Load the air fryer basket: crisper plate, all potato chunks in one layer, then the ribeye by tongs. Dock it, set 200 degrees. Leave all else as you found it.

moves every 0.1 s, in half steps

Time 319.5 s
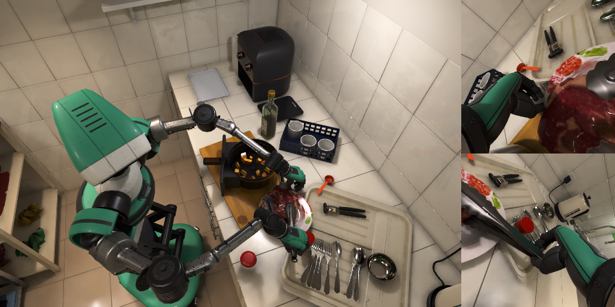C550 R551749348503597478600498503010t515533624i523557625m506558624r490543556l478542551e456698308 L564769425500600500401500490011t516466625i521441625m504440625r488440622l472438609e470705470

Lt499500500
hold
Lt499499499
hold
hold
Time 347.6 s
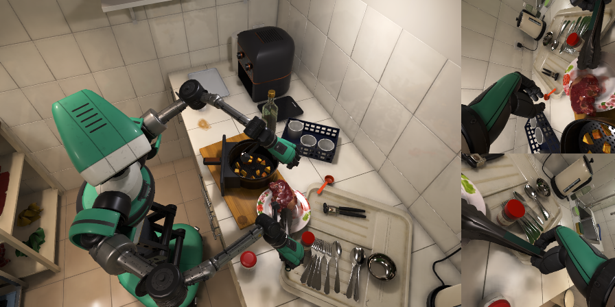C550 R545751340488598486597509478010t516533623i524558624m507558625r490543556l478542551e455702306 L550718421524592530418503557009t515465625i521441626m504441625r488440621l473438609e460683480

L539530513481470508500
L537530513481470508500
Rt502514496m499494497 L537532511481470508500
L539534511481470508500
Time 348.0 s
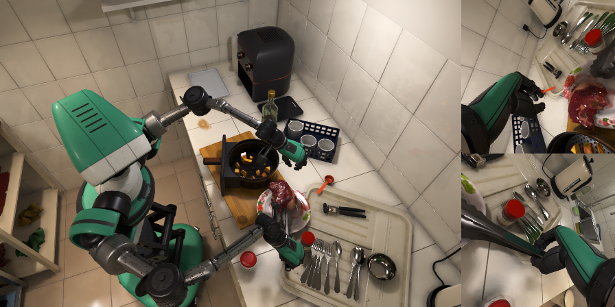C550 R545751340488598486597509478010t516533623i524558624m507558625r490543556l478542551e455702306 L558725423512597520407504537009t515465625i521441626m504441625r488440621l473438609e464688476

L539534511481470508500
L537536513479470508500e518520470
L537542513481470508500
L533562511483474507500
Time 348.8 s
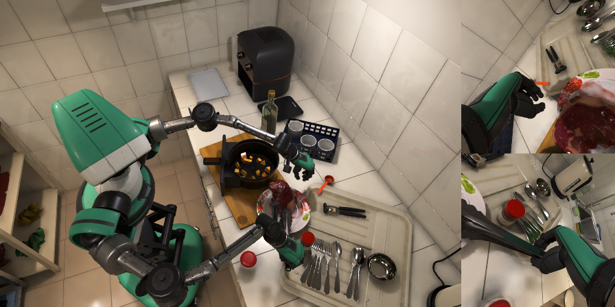C550 R545751340488598486597509478010t516532624i524557624m506557625r490543556l478542551e455702306 L569751426499600500400499505009t515465625i521441626m504441625r488440621l473438609e470702468

L498550500
L498524498
hold
hold
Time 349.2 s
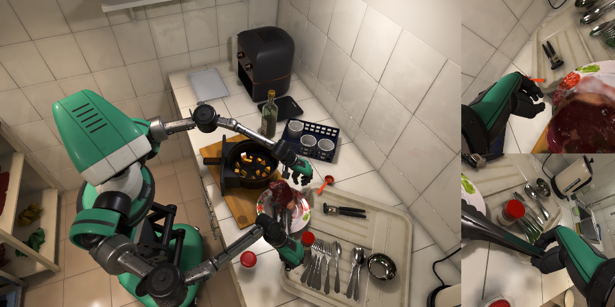C550 R545751340488598486597509478010t516532624i524557624m506557625r490543556l478542551e455702306 L569758426500600500400500506009t515465625i521441626m504441625r488440621l473438609e470704468

hold
hold
R496502502500498496500 L500512506500506500500
R492504505501498492500 L503526510500512500500
R492506505503498492500 L501538510500512500500
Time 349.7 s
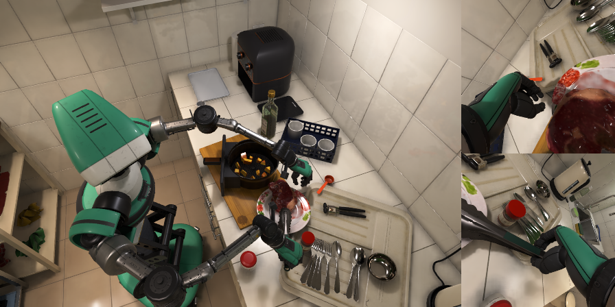C550 R544752341492599487598505479010t516532624i524557624m506557625r490543556l478542551e454703304 L570762427500600500401500511009t515465625i521441626m504441625r488440621l473438609e470706469

R493506507503498492500 L498540506500510500500
R493506507503498492500 L496536500
R490506505501500492500i498491497m499494496 L496528496
R490506505501500492500 L498516496
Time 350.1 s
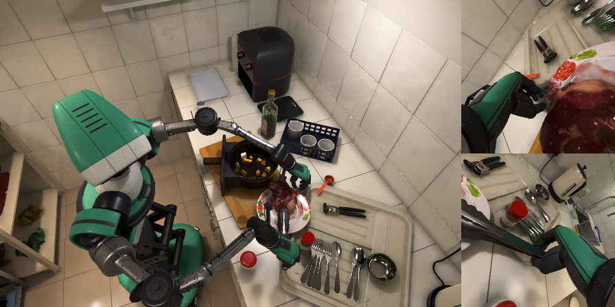C550 R543753342498599489598500480010t515532624i523557624m506557624r490543556l478542551e452704301 L569769428500600500401500514009t515465625i521441626m504441625r488440621l473438609e470710470

R492506505503498492500 L498506498
hold
R498500502
hold
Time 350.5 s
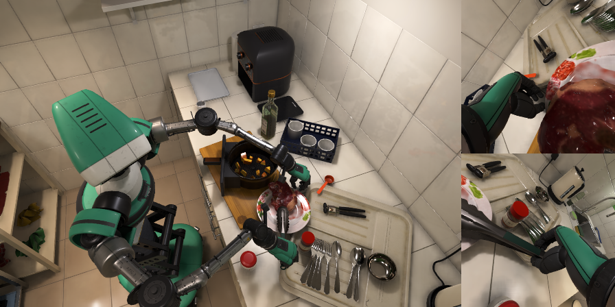C550 R543754343501600490598497481009t515533624i523557625m506557624r490543556l478542551e450704299 L569769427500600500401500514009t515465625i521441626m504441625r488440621l473438609e470710470

hold
hold
R500500500500502502500
R500502500500502504500
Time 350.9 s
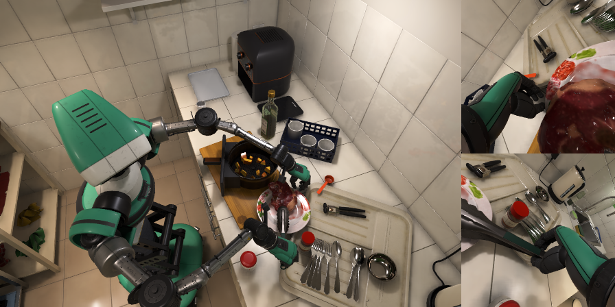C550 R543754343500600491598498480009t515533624i523557625m506557624r490543556l478542551e451704299 L569769427500600500401500514009t515465625i521441626m504441625r488440621l473438609e470710470

R500502500500502506500
R500502502502500506500
R500502502502500506500
R500502500502502506500
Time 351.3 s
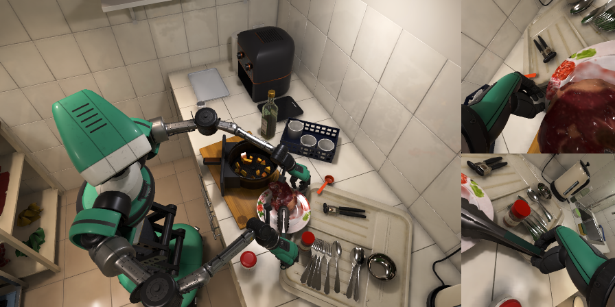C550 R543755343496600492598503480009t516533624i523557625m506557624r490543556l478542551e451705300 L569769427500600500401500514009t515465625i521441626m504441625r488440621l473438609e470710470

R500500500500502506500
R500500502500502504500
R500502502502502504500
R498502504502500506500
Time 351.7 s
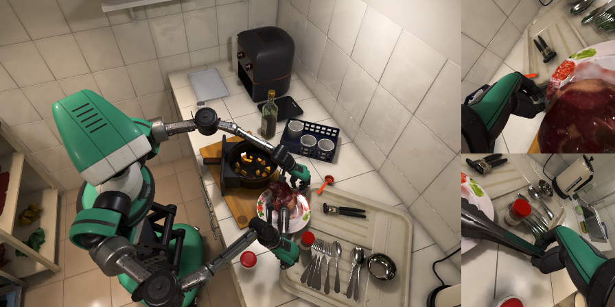C550 R542756343492599494597507478009t516533624i523557625m506557624r490543556l478542551e452705301 L569769427500600500401500514009t515465625i521441626m504441625r488440621l473438609e470710470

R499506510504500504500
R499508518
R500510522506500500500
R500510524506500500500
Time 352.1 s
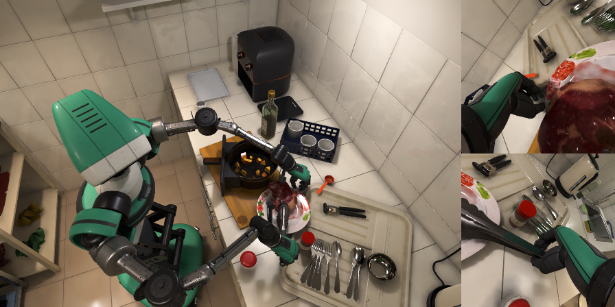C550 R542757347491600497597508479009t516533624i523557625m506557624r490543556l478542551e453706303 L569769427500600500401500514009t515465625i521441626m504441625r488440621l473438609e470710470

R500508524506500500500
R500506524t501514496m500495498e505494510
R500506524504500500500
R502504524504500500500
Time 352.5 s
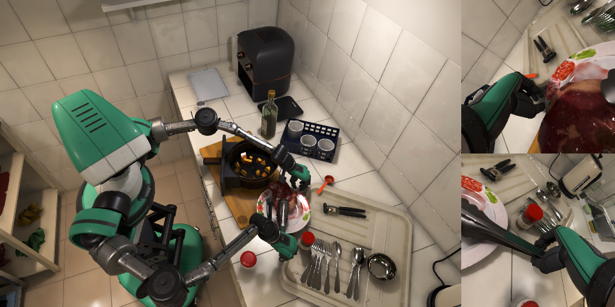C550 R543759352491600501597509479009t515533624i523557625m506557624r490543556l478542551e455706304 L569769427500600500401500514009t515465625i521441626m504441625r488440621l473438609e470710470

R501504518
hold
hold
hold
R499500510502500498500
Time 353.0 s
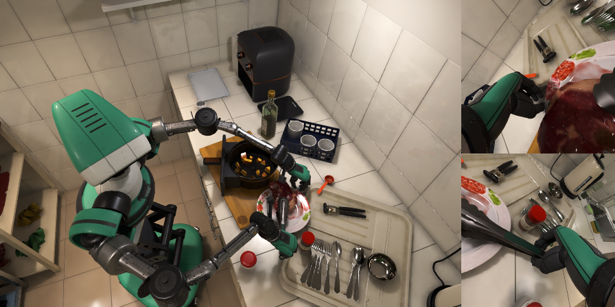C550 R543759354491600501597509479009t515533624i523557625m506557624r490543556l478542551e455706306 L569769427500600500401500514009t515465625i521441626m504441625r488440621l473438609e470710470

R502504520
R502504528502500500500t502516495i498490496
R502504528502500500500t502514495
R502504528502500500500t502515495
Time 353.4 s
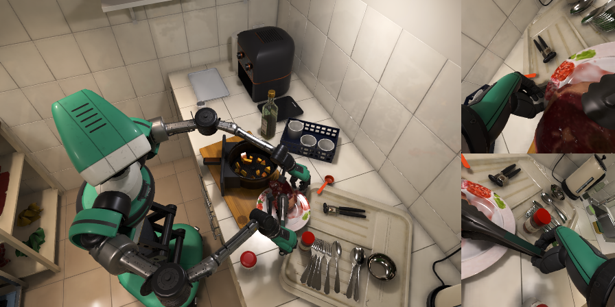C550 R543760359492600503597509479009t514533624i522557624m506557624r490543556l478542551e457707308 L569769427500600500401500514009t514465624i521441626m504441625r488440621l473438609e470710470

R502504524502500500500t503518494i499489496m500493497
R499500516t503520493i499488496m500492496
R499500508t504522492i499487495 Lt501501500
Ri498487495
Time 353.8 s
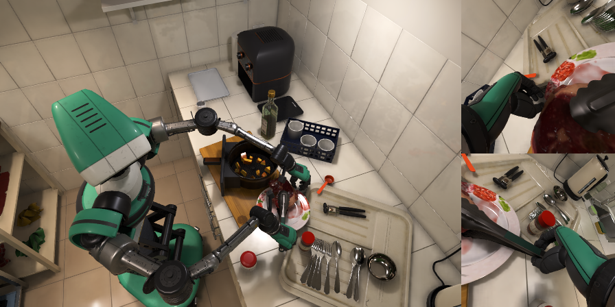C550 R544761362492600504597509479008t515533624i523557625m506556624r490543556l478542551e458707309 L569769427500600500401500514009t514465624i521441626m504441625r488440621l473438609e470710470

hold
Lt502501500
hold
Lt502502500
R498498506502498500500
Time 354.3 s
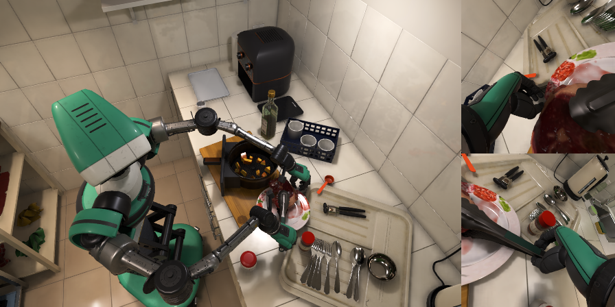C550 R544761362492600504597509479008t515534624i523557625m507556624r490543556l478542551e458708310 L569769427500600500401500514009t515465624i521441626m504441625r488440621l473438609e470710470

R499502534508498499500 Lt502502501
R497506558512496499500
R496504550510496499500 Lt502502501
hold
